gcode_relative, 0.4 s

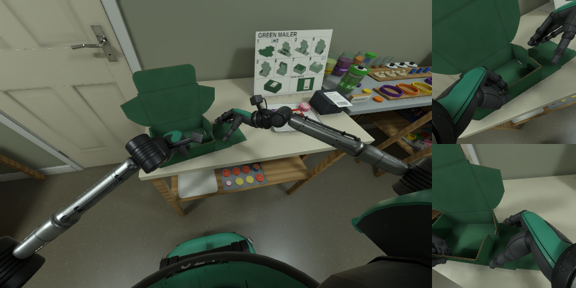R 516 -122 63, -5 74 -67, 100 3 -4, 94, tips 15 -8 124, 21 99 126, 4 102 126, -13 103 121, -28 102 103. L 436 21 53, 5 -27 -96, -100 -3 -5, 0, tips 16 -41 124, 22 -54 124, 4 -52 125, -12 -51 121, -28 -51 109. Base. Head -11 45. Camera 136 -15 478, 59 -14 -79, -19 -98 3

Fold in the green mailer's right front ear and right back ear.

T1 G91 G1 X4.3 Y10.4 Z-3.6 A0.0 B0.4 C2.5 S87.1
T1 M100 (thumb) 0.0 5.4 -0.1
T1 M100 (index) -0.3 -2.5 -0.6
T1 M100 (middle) -0.1 -4.2 0.0
T1 M100 (ring) -0.1 -4.7 0.0
T1 M100 (little) -0.1 -4.2 1.9
T2 G91 G1 X0.0 Y0.0 Z0.0 A0.0 B0.0 C0.0 S0.6
